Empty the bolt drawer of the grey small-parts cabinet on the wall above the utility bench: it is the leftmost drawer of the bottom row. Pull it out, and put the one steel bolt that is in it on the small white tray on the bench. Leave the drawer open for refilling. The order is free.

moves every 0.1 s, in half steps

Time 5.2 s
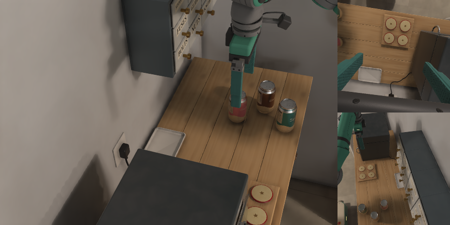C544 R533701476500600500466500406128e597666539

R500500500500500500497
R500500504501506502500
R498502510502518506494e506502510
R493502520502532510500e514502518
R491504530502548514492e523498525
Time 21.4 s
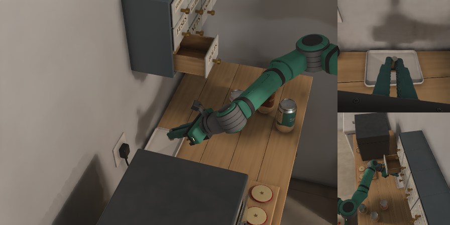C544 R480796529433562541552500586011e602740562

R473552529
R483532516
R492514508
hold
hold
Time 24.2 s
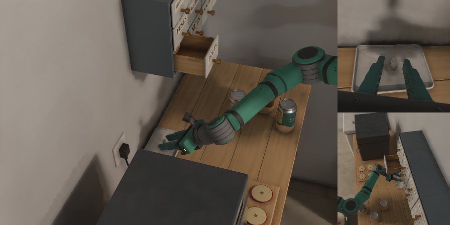C544 R474810533433561542553500585049e600750557

R525454483
R541438474500500500508
R556438468
R559446465e515472520
R545460473
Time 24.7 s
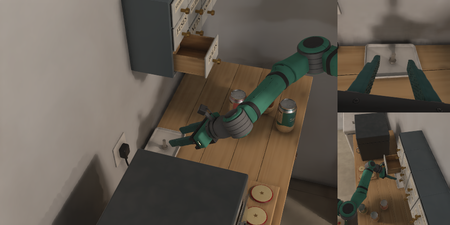C544 R486797526433561542553500585058e604743562

R528476484
R514490492499500498500
R505496496499500498503
R500500500
hold
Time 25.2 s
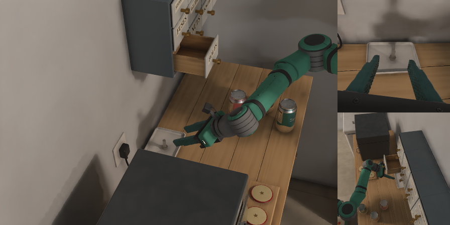C544 R490793524433562542553500585061e604741563

hold
hold
hold
hold
hold
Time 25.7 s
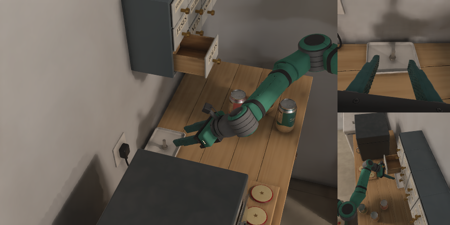C544 R490793524433562542553500585061e604741563

hold
hold
hold
hold
hold
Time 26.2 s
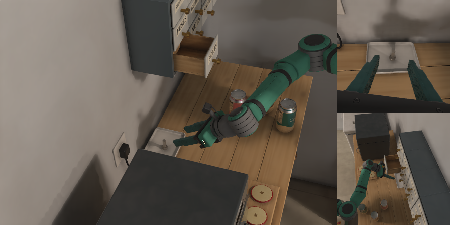C544 R490793524433562542553500585061e604741563

done
